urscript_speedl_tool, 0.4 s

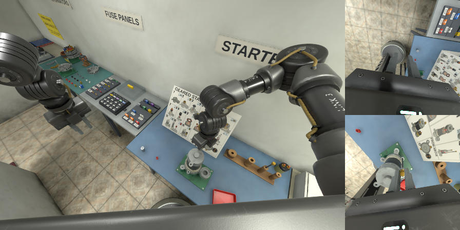R 137 568 266, 0 100 -1, 80 0 60, 12. L -342 424 274, 0 100 0, 65 0 76, 26. Base. Camera 780, 0 78 63, 100 0 0

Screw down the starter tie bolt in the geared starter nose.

speedl(in_tool([-0.002, -0.001, 0.000, 0.00, -0.01, -0.01]), a=5) # right
rq_move(191) # right
speedl(in_tool([0.000, 0.000, 0.000, 0.00, 0.00, 0.00]), a=5) # left
rq_move(196) # left
set_base([0.000, 0.000, 0.000])
